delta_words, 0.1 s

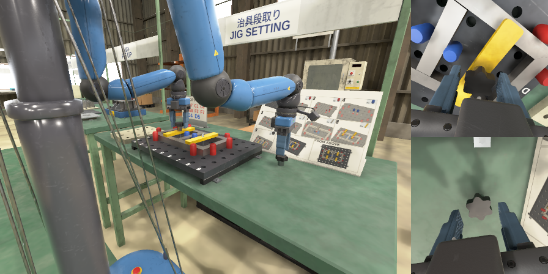R 280 243 660, 1 100 0, 56 0 83, 54. L -120 200 870, 0 100 0, -94 0 34, 54. Base. Camera 306, 0 29 96, 100 0 0

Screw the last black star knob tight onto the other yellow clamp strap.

R down 8 L up 11 tipaway 0 B500500500
